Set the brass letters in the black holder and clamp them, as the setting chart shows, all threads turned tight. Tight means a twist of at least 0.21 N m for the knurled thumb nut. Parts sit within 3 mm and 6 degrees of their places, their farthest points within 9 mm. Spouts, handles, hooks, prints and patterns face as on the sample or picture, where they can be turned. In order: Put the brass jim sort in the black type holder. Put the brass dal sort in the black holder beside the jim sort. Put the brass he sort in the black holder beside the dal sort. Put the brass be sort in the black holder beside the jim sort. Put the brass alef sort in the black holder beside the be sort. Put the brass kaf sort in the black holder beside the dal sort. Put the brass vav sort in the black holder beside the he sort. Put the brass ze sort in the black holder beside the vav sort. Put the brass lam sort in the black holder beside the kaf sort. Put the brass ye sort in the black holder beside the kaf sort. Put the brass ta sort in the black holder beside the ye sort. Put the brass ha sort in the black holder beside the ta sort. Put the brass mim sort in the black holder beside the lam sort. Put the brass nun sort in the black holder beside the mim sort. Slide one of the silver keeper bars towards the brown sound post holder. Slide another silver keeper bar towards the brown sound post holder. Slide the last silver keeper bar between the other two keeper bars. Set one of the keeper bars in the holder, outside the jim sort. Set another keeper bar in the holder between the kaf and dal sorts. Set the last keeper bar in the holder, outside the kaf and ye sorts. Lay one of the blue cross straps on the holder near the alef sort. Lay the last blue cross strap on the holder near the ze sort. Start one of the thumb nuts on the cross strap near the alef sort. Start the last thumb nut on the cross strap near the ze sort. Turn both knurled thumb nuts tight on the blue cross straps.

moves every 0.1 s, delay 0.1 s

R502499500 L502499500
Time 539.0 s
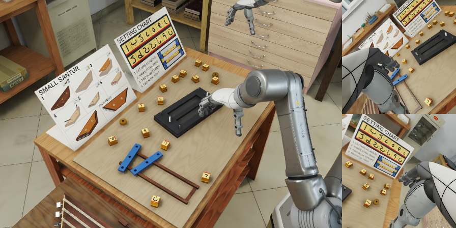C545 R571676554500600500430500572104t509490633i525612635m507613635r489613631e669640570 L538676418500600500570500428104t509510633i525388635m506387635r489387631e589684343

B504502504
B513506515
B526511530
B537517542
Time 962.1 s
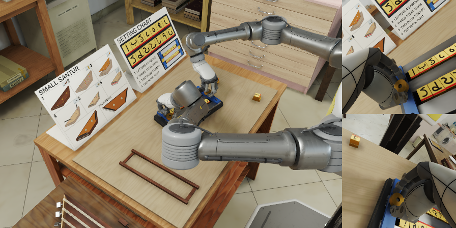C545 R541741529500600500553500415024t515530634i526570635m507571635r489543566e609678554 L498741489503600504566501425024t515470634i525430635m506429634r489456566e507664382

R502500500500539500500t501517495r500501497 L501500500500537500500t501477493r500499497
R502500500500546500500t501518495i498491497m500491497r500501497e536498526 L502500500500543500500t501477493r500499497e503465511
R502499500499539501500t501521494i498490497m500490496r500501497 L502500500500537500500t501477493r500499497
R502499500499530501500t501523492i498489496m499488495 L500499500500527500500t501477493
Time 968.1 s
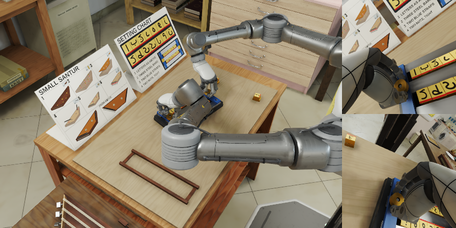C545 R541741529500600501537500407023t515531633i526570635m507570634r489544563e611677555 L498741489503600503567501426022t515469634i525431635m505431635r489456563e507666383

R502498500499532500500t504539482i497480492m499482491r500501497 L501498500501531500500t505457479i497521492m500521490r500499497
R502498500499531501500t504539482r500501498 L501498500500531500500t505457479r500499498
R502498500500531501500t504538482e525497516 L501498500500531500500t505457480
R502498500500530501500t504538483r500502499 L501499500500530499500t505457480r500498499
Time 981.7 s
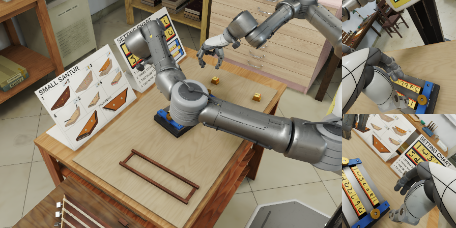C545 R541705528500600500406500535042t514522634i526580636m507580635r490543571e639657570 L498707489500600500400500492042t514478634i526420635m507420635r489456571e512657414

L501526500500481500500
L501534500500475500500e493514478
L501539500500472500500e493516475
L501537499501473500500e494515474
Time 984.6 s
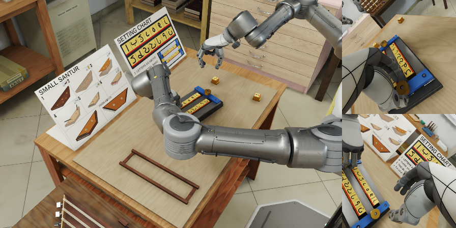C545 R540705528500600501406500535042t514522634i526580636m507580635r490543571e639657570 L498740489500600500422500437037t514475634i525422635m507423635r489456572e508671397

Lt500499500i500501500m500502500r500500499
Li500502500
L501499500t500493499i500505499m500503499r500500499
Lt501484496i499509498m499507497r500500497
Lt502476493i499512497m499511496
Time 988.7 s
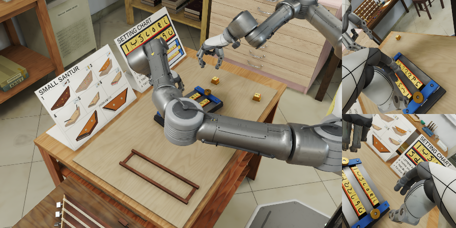C545 R540705528500600501406500535042t514522634i526580636m507580635r490543571e639657570 L499711489499600500412500452042t514479634i526420635m506421635r489456571e509657401

L501478499
L500489499
hold
hold
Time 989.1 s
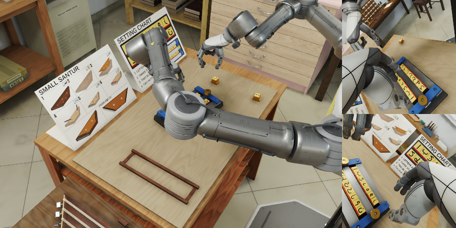C545 R540705528500600501406500535042t514522634i526580636m507580635r490543571e639658570 L498705489500600500412500452041t514478634i526420635m506421635r489456571e509654401

hold
hold
hold
hold
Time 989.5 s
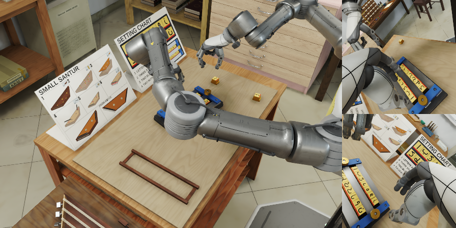C545 R540705528500600501406500535042t514522634i526580636m507580635r490543571e639658570 L498705489500600500412500452041t514478634i526420635m506421635r489456571e509654401

hold
hold
hold
hold
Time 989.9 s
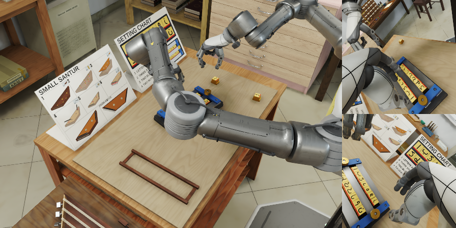C545 R540705528500600501406500535042t514522634i526580636m507580635r490543571e639658570 L498705489500600500412500452041t514478634i526420635m506421635r489456571e509654401

done
